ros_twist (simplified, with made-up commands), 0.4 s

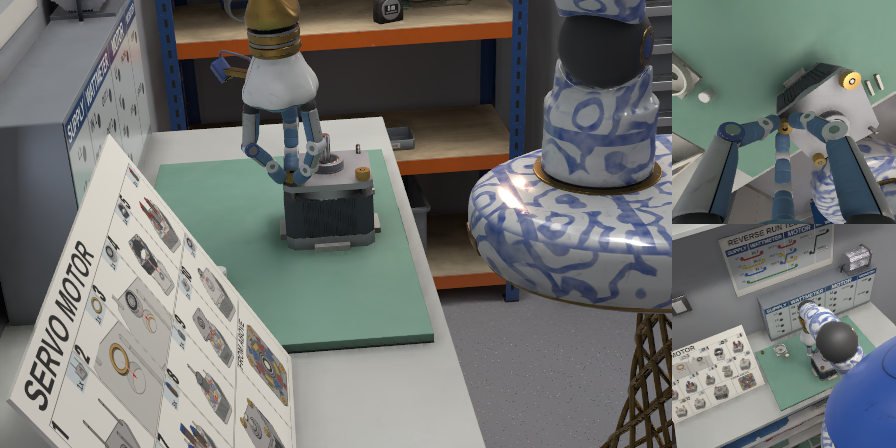R 453 43 117, -4 -4 -100, -94 -35 5, 13, tips 0 -13 147, 14 6 147, -14 6 147. Base. Camera 451 1180 583, -4 -90 -43, -100 7 -5

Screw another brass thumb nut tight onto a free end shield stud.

twist: {linear: {x: 0.002, y: 0.001, z: 0.002}, angular: {x: 0.03, y: 0.04, z: 0.60}}
gripper: {position: 0.019}
thumb: {thumb_x: 0.000, thumb_y: -0.014, thumb_z: 0.004}
index: {index_x: 0.016, index_y: 0.005, index_z: 0.004}
middle: {middle_x: -0.015, middle_y: 0.006, middle_z: 0.003}
cmd_vel: {linear: {x: 0.000, y: 0.000}, angular: {z: 0.000}}
